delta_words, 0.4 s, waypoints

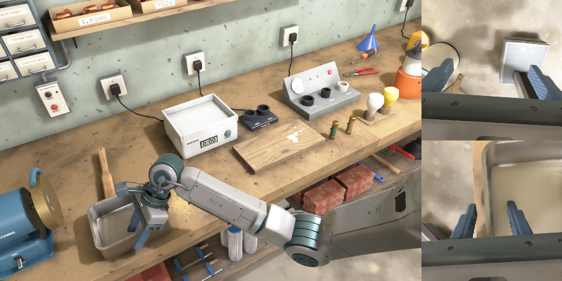R -235 657 414, -49 83 -27, -47 0 88, 44. L -173 396 -251, 0 100 0, 29 0 96, 110. Camera 703, -4 64 76, 100 6 0

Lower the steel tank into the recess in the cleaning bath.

R down 4 tipaway 0 close 44 L right 0 tipaway 0
